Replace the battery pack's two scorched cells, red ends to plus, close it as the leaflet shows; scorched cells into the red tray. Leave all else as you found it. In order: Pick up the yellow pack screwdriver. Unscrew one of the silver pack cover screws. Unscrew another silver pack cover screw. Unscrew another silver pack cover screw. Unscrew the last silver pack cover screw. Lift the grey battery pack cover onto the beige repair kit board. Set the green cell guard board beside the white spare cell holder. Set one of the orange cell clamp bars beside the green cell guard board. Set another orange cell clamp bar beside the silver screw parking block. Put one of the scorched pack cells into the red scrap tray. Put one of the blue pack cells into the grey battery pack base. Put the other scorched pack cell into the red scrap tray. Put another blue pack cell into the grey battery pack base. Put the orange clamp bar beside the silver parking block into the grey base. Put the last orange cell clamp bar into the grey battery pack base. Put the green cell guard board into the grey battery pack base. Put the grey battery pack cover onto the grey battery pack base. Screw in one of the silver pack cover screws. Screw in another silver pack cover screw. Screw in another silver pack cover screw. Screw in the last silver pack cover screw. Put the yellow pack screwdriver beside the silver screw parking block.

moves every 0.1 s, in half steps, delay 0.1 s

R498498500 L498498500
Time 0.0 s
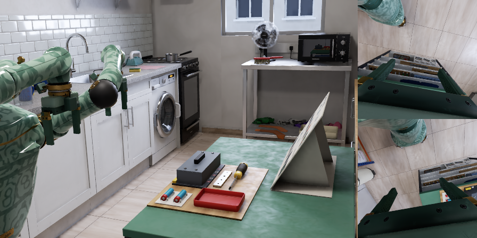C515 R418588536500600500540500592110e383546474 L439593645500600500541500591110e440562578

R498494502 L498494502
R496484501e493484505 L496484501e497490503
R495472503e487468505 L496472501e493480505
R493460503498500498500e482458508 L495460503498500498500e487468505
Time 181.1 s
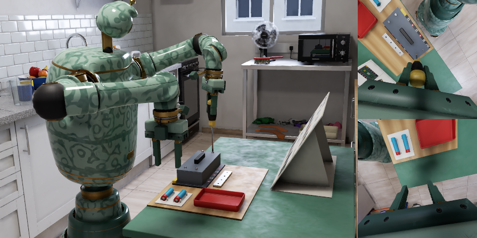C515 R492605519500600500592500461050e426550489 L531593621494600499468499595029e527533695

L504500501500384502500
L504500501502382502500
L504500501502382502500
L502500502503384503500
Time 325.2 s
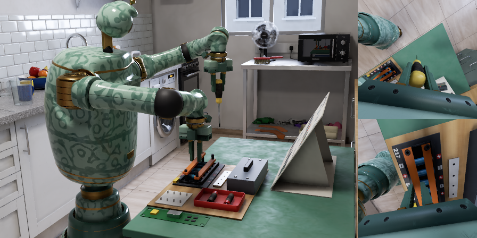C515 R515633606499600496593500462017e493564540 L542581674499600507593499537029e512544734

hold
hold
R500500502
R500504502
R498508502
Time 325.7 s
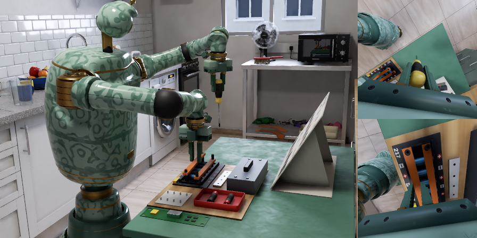C515 R515633606499600497593500462017e492564540 L542581674499600507593498537029e512544734

R498510500502502498500
R498510500
R498510500
R498510502
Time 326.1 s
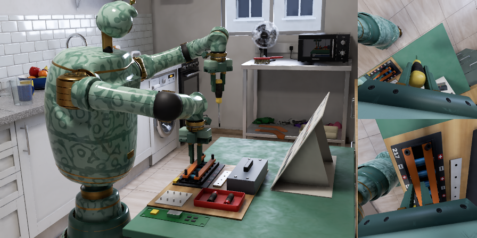C515 R515636606499600498593500462017e492566539 L542581673499600507593498537029e512544734

R498510502
R498510502
R498512500
R498498500500502500500
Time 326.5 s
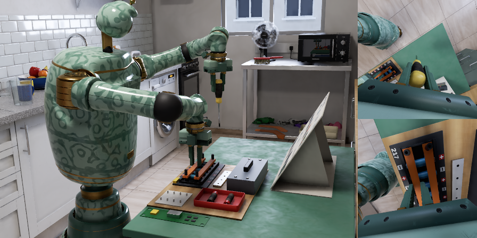C515 R515637606499600497593499462017e492567540 L542581674499600507593498537029e512544734

hold
hold
hold
hold
hold
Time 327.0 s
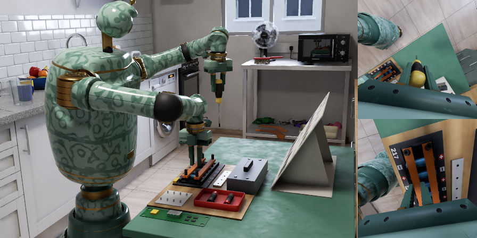C515 R515637606500600497592499462017e492567540 L542581674499600507593498537029e512544734

R498488500
R498478502500502502500
R498474502
R498474500498500502500
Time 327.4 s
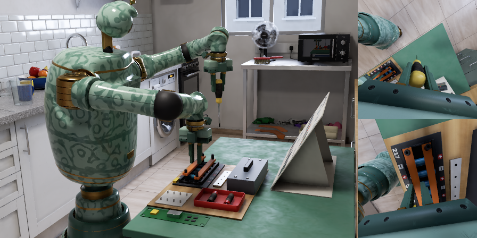C515 R515634606499600497592500462017e492566540 L542581673499600507593498537029e512544734

R496474499495500503500
R498476502
R498486502
hold
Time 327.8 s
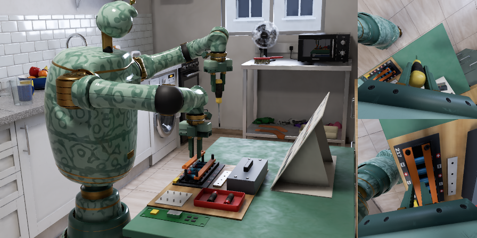C515 R514630606498600495592500462017e493562541 L542581674499600507593498537029e512544734

R500498498
hold
hold
R500502500
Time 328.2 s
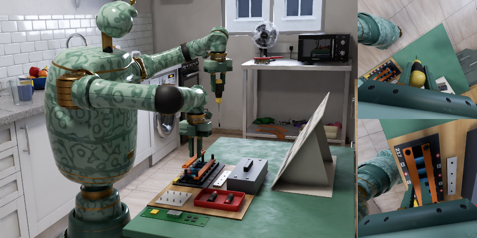C515 R514629606497600495592501462017e493561541 L542581674499600507593498537029e512544734

R500506500498498498500
R500506500
hold
R498502500498500502500
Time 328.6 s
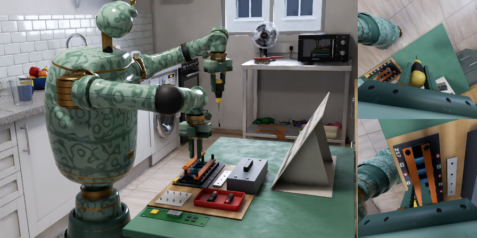C515 R515630606498600494593499463017e493562541 L542581674499600507593498537029e512544734

hold
R500500502
R500500502
R500502500
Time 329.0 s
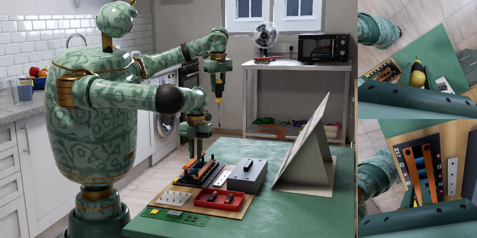C515 R515631606498600493593500463017e493562542 L542581674499600507593498537029e512544734

hold
R498502498502500498500
R498504500
R498506500504498499500
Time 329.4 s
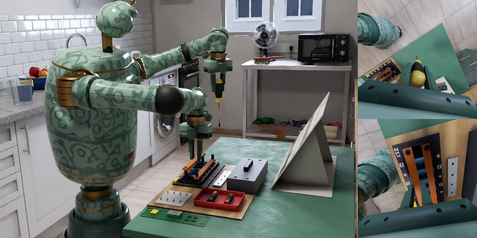C515 R515632606498600494593500463017e493562541 L542581674499600507593498537029e512544734

R500504500504498499500
R498502500504502499500
hold
R500502500
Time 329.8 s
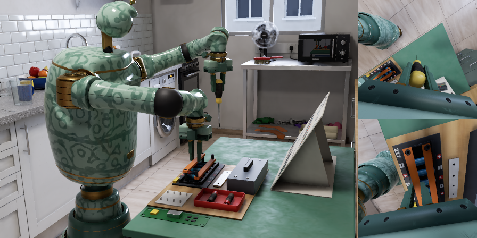C515 R514633606499600497593500462017e492564540 L542581674499600507593498537029e512544734

R500502500500500498500
hold
hold
hold
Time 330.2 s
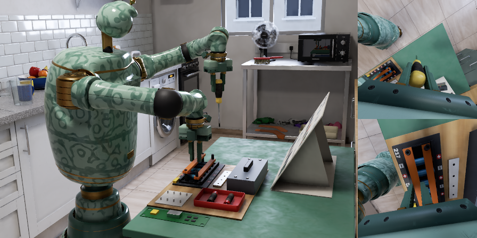C515 R515633606500600498593499462017e492564539 L542581674499600507593498537029e512544734

R500504500
R500508500502498500500
R498510502
R498510500
R498510500
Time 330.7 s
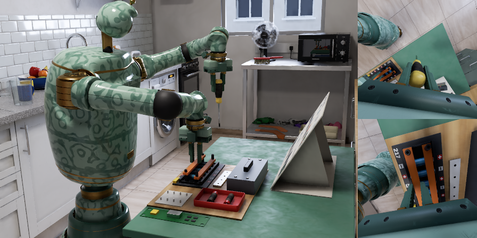C515 R515635606499600498593500463017e492565539 L542581674499600507593498537029e512544734

R498510500
R500508500
R500508500
R498510502
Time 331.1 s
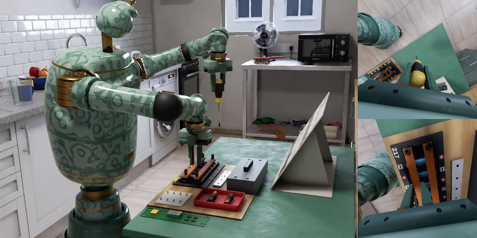C515 R515637606499600498593500463017e492567539 L542581674499600507593498537029e512544734

R498510502
R498498500
hold
hold
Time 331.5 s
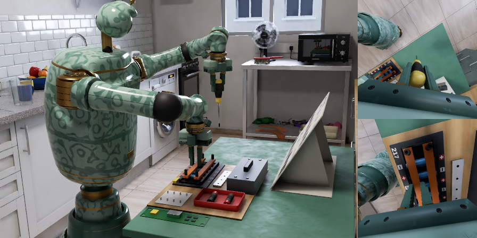C515 R515637606500600498593500463017e492567540 L542581674499600507593498537029e512544734

hold
hold
hold
R498490502500502500500
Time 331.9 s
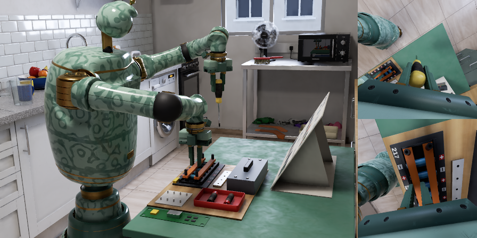C515 R515637606499600498593500463017e492567539 L542581674499600507593498537029e512544734

R498478502498502500500
R498474500
R498474500498500502500
R498474500497502503500
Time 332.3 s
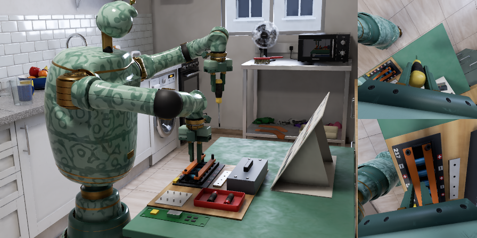C515 R514633606500600497593499463017e492564540 L542581674499600507593498537029e512544734

R500476502496502501500
R498484502
R498494500
hold
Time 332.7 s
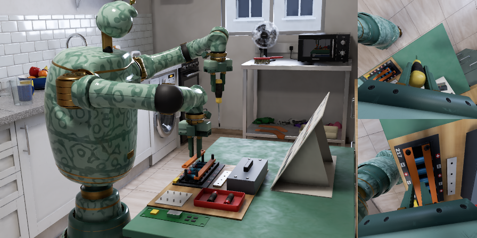C515 R514629606499600495593499462017e493561541 L542581674499600507593498537029e512544734

hold
R500500500
R500502500
R500506500502498500500
R500506500
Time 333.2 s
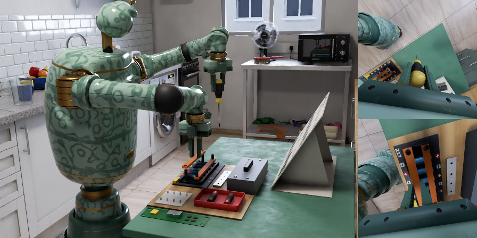C515 R515630606499600495593499462017e493561541 L542581674499600507593498537029e512544734

R500504498500500500500
R498502500498500500500
R496500501498500502500
R498500502
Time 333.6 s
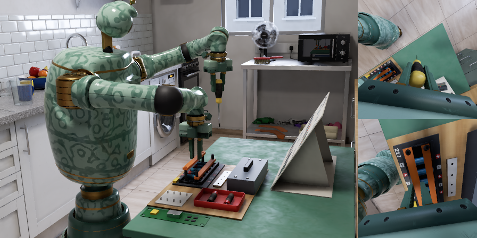C515 R515631606499600496593500463017e493562541 L542581674499600507593498537029e512544734

R500500500498500500500
R500500500
R500502500500500500500
R500504500502500500500
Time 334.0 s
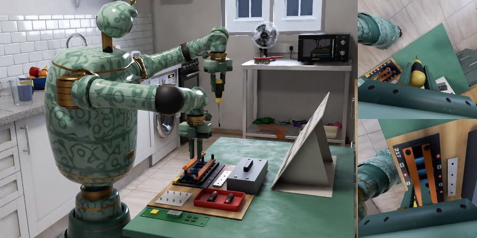C515 R515631606498600494593500463017e493561541 L542581674499600507593498537029e512544734

R498504500504500499500
R498504500505498497500
R498504498505498497500
R498502500502502498500
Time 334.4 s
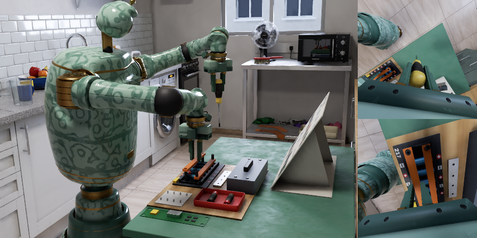C515 R515632606499600497593500463017e493563540 L542581673499600507593498537029e512544734

R498502502502504500500
hold
R500502500502500498500
hold
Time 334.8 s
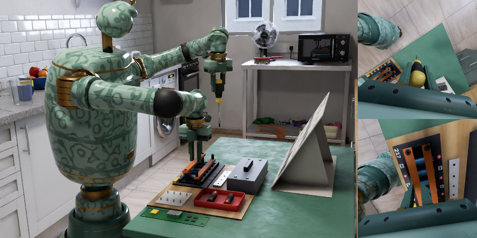C515 R515633606499600498593500462017e492564539 L542581674499600507593498537029e512544734

R500498500500498500500
R498498500
hold
hold
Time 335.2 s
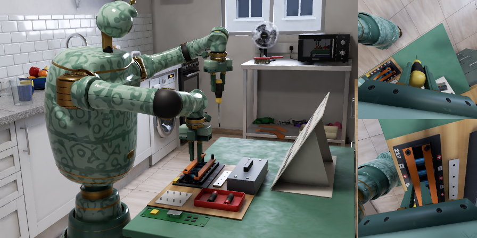C515 R515633606500600499593500463017e492564539 L542581674499600507593498537029e512544734

R500504500
R500508500
R498510500502502498500
R498510500
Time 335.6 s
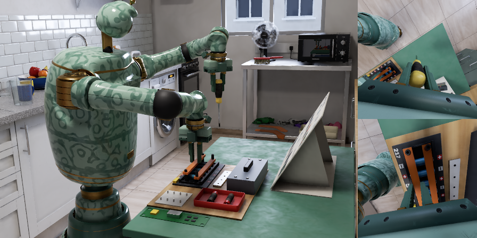C515 R515634606500600499593500463017e492565539 L542581674499600507593498537029e512544734

R498510500
R500510500
R500510500
R498508500
